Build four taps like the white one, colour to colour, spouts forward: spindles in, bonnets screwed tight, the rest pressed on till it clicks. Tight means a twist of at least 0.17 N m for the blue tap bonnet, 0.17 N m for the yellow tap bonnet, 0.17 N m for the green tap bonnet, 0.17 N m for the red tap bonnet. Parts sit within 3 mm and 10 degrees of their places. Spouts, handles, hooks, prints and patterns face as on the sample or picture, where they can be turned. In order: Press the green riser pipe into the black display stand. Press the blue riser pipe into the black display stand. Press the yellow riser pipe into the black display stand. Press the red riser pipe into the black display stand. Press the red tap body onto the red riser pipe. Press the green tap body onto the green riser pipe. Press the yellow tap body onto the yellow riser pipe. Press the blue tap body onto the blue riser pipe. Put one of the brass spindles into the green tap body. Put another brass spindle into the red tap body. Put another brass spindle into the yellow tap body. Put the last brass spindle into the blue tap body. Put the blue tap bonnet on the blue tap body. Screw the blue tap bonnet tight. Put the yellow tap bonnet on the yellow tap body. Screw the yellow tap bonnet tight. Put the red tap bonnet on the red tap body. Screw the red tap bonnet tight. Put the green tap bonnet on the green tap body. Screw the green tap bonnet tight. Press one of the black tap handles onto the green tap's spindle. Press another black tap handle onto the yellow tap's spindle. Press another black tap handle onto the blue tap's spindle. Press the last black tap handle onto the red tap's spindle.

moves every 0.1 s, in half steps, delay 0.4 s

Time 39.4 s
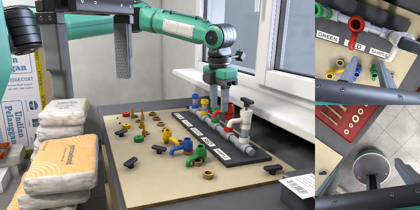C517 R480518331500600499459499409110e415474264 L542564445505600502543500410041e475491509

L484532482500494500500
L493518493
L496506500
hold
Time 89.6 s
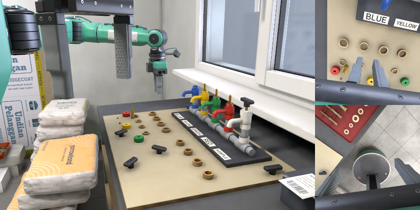C517 R480518331500600499459499409110e415474264 L494567522501600500528500404021e404503546

L465524511e478500498
L483516504e494502499
Le502502500
hold
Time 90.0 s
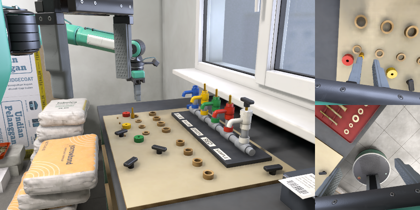C517 R480518331500600499459499409110e415474264 L473577529501600500527500404021e383502545

hold
hold
L496522498
L496544498500498502500
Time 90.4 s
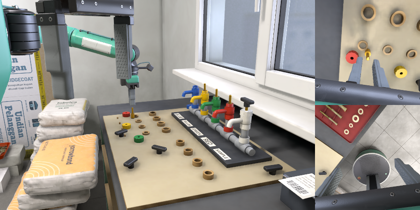C517 R480519331500600499459499409110e415474264 L469581531501600500527500404021e379502544

L498540498
L498524498
L498510500
L498502500502500500478
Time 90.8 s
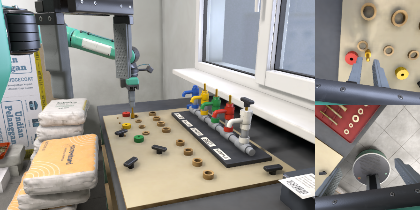C517 R480518331500600499459499409110e415474264 L469585530500600500528500404021e379502545

Le502508500
hold
hold
hold
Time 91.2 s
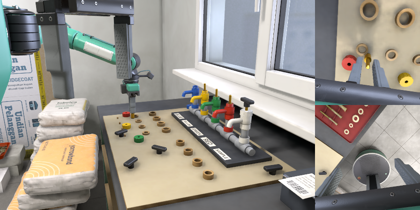C517 R480519331500600499459499409110e415474264 L469590530499600500528500404021e382502545

hold
L498490500
L498466498
L504438498500500498500
L526412499e508494503
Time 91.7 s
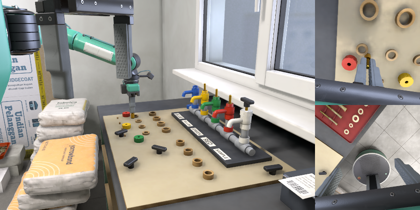C517 R480519331500600499459499409110e415474264 L469590530499600500528501404006e382503545

L550396499e535500507
L578406500e571500511
L600424500e600502510
L615440499
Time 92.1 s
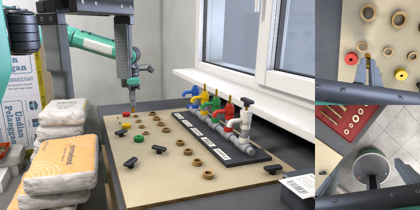C517 R480519331500600499459499409110e415474264 L470581530500600500528500404006e381502545

L621450500
L621456500
L619458497
L619462499
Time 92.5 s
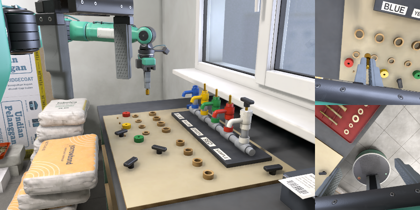C517 R480519331500600499459499409110e415474264 L489562530500600500528500404006e394502546

L614466501
L595476499
L572486499
L542494502
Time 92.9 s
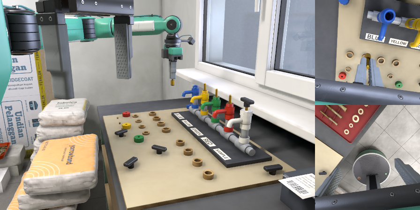C517 R480519331500600499459499409110e415474264 L516553530499600500528500404006e420501544

L518502502
L504502500
hold
hold
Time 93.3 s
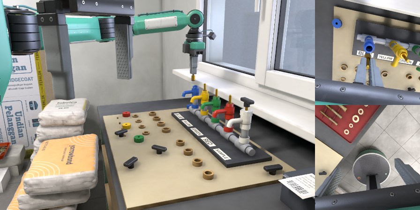C517 R480519331500600499459499409110e415474264 L536549530499600500528500404006e441501536

L498508498
L496520498
L496526500
L496526500
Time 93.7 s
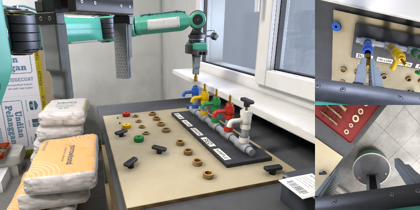C517 R480518331500600499459499409110e415474264 L538549530500600500528500404006e444502535

L498526500
L498530500
L498542500
L500548502
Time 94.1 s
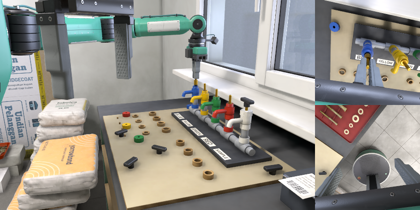C517 R480519331500600499459499409110e415474264 L538554530500600500528500404006e444502535

L500538502
hold
hold
L498508500
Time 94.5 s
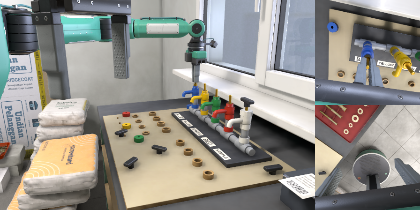C517 R479518331500600500459500409110e415474264 L537558530501600500529500404006e444502535

L498500498500502500512
L498498498
hold
hold
L496488498
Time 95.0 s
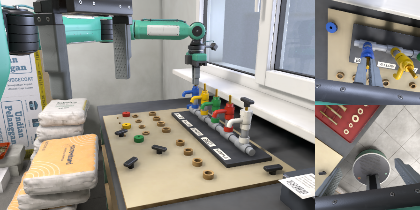C517 R480519331500600499459499409110e415474264 L537560530500600500529500404006e444502535

L496468500
L497450506500500500527
L497456534
L493476568
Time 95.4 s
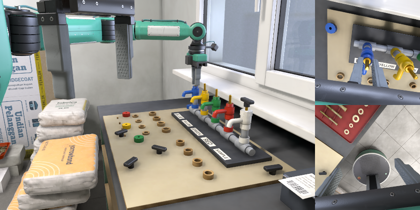C517 R480519331500600499459499409110e415474264 L538560530500600500528500404018e444502535

L493506596
L494536608
L493566598
L494588580
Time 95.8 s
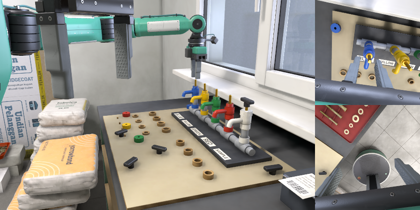C517 R480519331500600499459499409110e415474264 L538553533500600500528500404042e444502535

L495600556
L497604534e534518481
L496590520502500498500e532516481
L499566508
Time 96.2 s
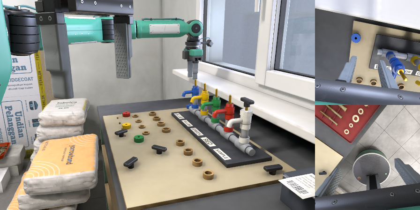C517 R480518331500600499459499409110e415474264 L537560555500600499528499404045e445502535

L496542502
L496522500
hold
hold
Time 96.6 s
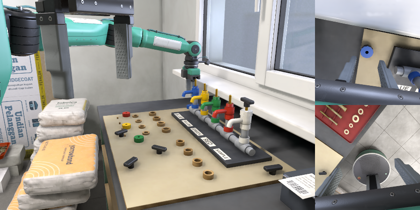C517 R480519331500600499459499409110e415474264 L537583564500600500528500404045e451506531

hold
hold
L497516494
L495532491
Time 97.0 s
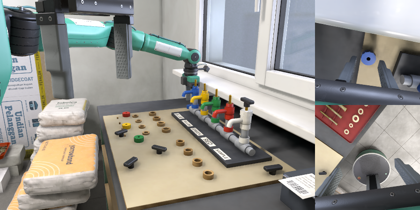C517 R480519331500600499459499409110e415474264 L536590564500600500528500404045e453508530

L497530494
L496518500
L496506500
L496500498500500500460
L496498498500500500460
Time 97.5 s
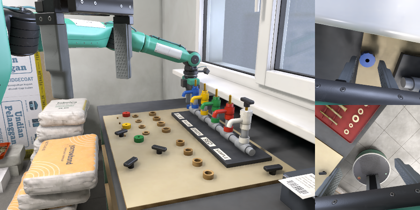C517 R480519331500600499459499409110e415474264 L536593563500600500528500404045e454509529

L498496500500500500460
L498496500
hold
L496496498500500500460
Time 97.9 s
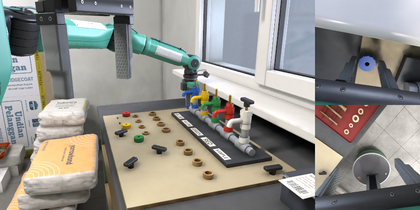C517 R480519331500600499459499409110e415474264 L536597563500600500528500404045e455510528

L496496498500500500490
L498496498502500500490
L498496500502500498490
hold
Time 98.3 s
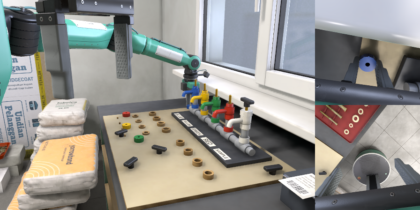C517 R480519331500600499459499409110e415474264 L536597563500600500528500404032e455510528

L496490498
L496470498
L496446498
L497416492498500500500
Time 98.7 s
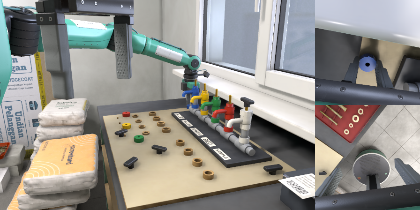C517 R480519331500600499459499409110e415474264 L536597564500600500528500404032e455510528

L496392483
L497384474
L498388460500500502500
L500400440
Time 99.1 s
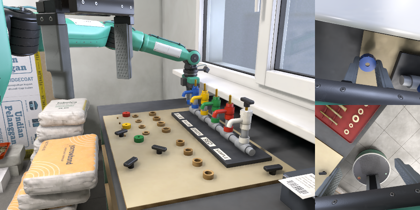C517 R480519331500600499459499409110e415474264 L536588563500600500528500404032e452508530

L502414420
L503434408
L503454406
L502470418
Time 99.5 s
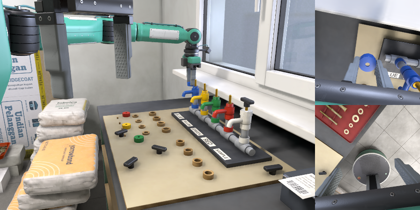C517 R480518331500600499459499409110e415474264 L536564556500600500528500404032e445503534

L500484436
L498496460498500500500
L498504482
L497504494
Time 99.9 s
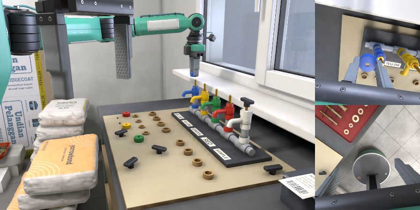C517 R480519331500600499459499409110e415474264 L537551537500600501528501404032e443502536

hold
hold
L498496500
L498498500
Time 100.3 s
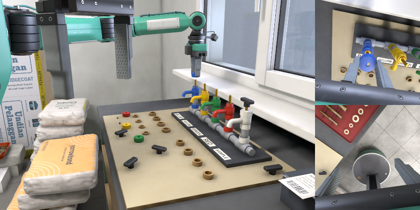C517 R480519331500600499459499409110e415474264 L537551530500600500528500404032e444502535

L498508500
L498518502
L498522502
L498524500
L498524500
L496524500
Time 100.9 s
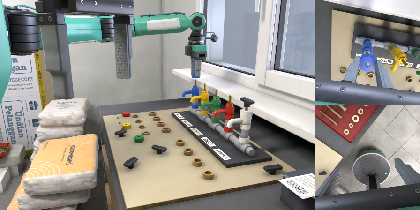C517 R480519331500600499459499409110e415474264 L537552530500600500528500404032e444502535

L496522500
L498518500500508498500
L498510500500546498500
L498502500500586500500
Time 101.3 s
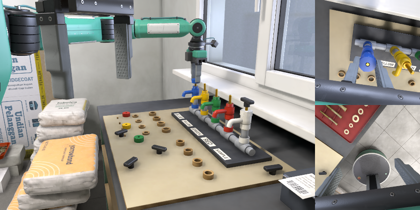C517 R480519331500600499459499409110e415474264 L538558530500600500528500404032e444502535

L498502500500604500500
L498502500500608500500
L498502500500608500500
L498502500500610500500
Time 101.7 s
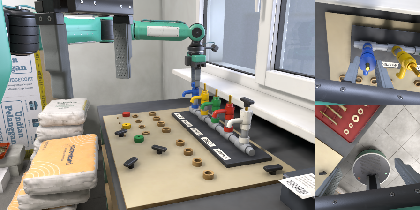C517 R480518331500600499459499409110e415474264 L537562530501600500513500401032e443502536

L498502500500610500500
L498502500500608500500
L498502500500608500500
L498502498500610500500
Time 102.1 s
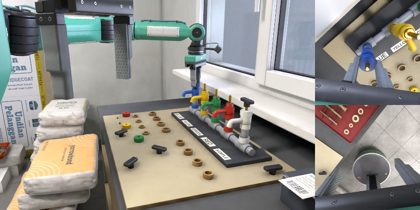C517 R480519331500600499459499409110e415474264 L537562530500600500438500422032e444502535

L498500498500610498500
L498500500500610498500
L496498500500608500500
L496498500500608500500
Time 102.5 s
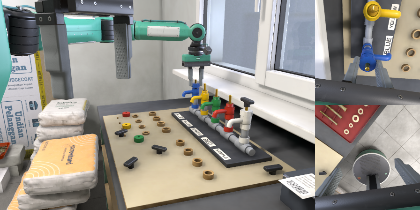C517 R480519331500600499459499409110e415474264 L538562530500600499400500492032e444502535

L498496500500610500500
L496496500500600500500
L496496500500562498500
hold
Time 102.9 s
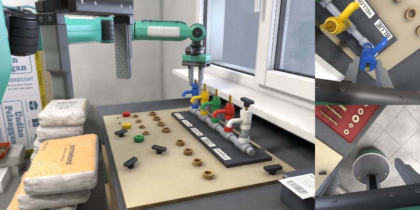C517 R480519331500600499459499409110e415474264 L538562530500600500427500568032e444502535

hold
L498496500500500500500
hold
L496496500500500500511
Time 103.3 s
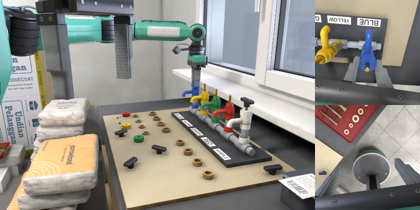C517 R480519331500600499459499409110e415474264 L538562530500600500486500599032e444502535

hold
hold
L498496498
L498498498500492500500
L498500498500450500500
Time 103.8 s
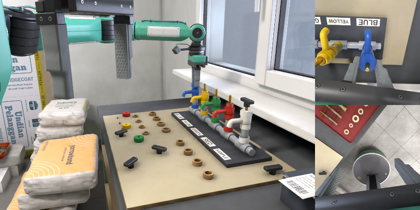C517 R480519331500600499459499409110e415474264 L538562530500600500487500599040e444502535

L498500498500406500500
L498498500500388500500
L496498500500386500500
L496498498500384500500
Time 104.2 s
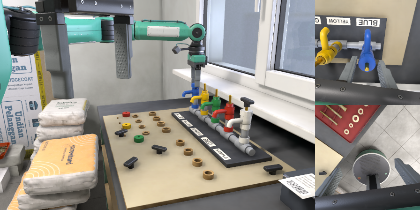C517 R480519331500600499459499409110e415474264 L537562530500600500485500599043e444502535

L496496498502384500500
L498496500502384500500
L498498500500384500500
L498498500500384500500
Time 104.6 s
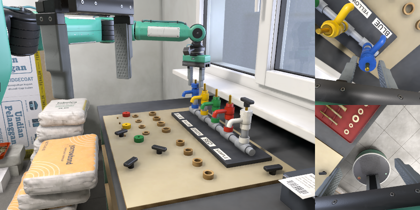C517 R480519331500600499459499409110e415474264 L538562530500600500420500559043e444502535

L496496500500384500500
L496496498500384500500
L498496498500384500500
L498498498500384500500
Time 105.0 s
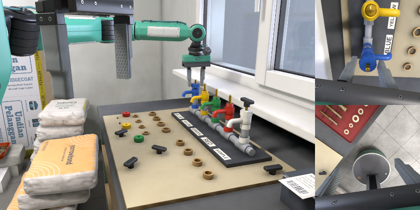C517 R480519331500600499459499409110e415474264 L538562530500600500403500475043e444502535

L496498500500384500500
L496498500500384500500
L498496500500384500500
L498496498500386500500
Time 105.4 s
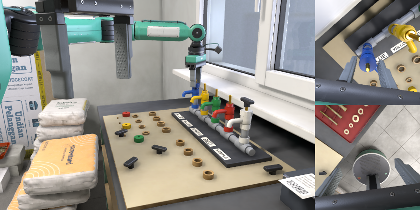C517 R480519331500600499459499409110e415474264 L538562530500600500458500409043e444502535

L496498498500386500500
L496498500500384500500
L498496500500384500500
L498496500500384500500
